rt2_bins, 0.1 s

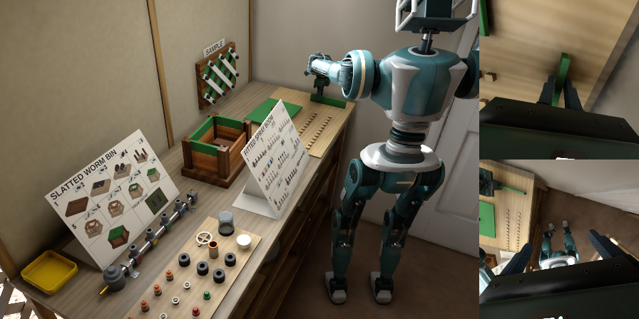R 404 -103 1332, 0 0 -100, 0 -100 0, 110. L 615 211 894, 0 0 -100, 87 -49 0, 20. Base. Camera -1241 632 1835, 80 1 -59, 1 -100 -1

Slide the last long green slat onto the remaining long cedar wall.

0 128 128 128 128 128 128 0 128 128 128 128 128 128 209 128 128 128
